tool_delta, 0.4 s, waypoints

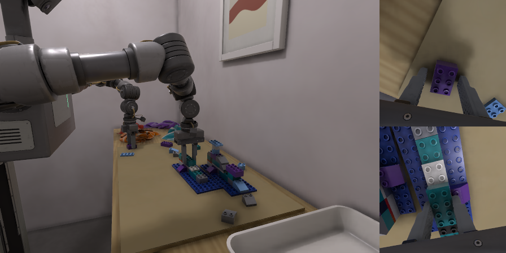R -3 299 784, 0 100 0, -92 0 -40, 31. L -322 329 1093, 0 100 0, 58 0 -81, 49. Base. Camera 361, 0 20 98, 100 1 0

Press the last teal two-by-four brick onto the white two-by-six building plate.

R501501500500500500519 L500500501500500500460 B500500500
